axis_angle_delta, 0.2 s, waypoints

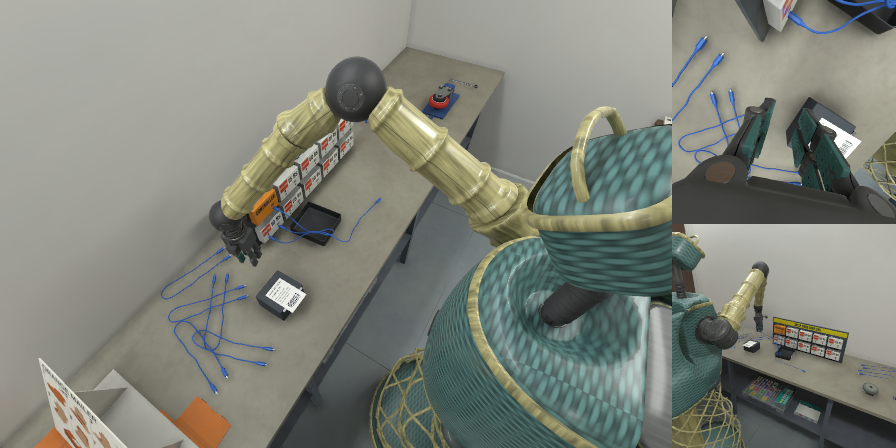R 787 10 979, 1 -6 -100, -98 -21 1, 34. Base. Camera 228 337 1912, 33 -49 -81, -86 -51 -4

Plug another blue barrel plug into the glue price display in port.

position: 1.2 4.0 -1.4; rotation: 0.03 0.00 -1.00 17.0
base: 0.0 0.0 0.0
